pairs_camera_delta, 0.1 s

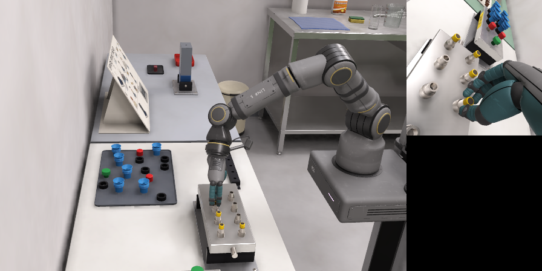R 34 167 1238, -5 89 45, -19 44 -88, 11, tips 13 29 105, 21 52 105, 5 52 104. Base. Camera 812, 5 -89 -45

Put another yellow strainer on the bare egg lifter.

position x=+0 y=-7 z=-2 rotation rx=+0.0 ry=+0.2 rz=+0.1 grip=+12 thumb thumb_x=+0 thumb_y=-6 thumb_z=+0 index index_x=-1 index_y=+5 index_z=+0 middle middle_x=+0 middle_y=+8 middle_z=+2 | base forward=+0 left=+0 turn_left=+0.0
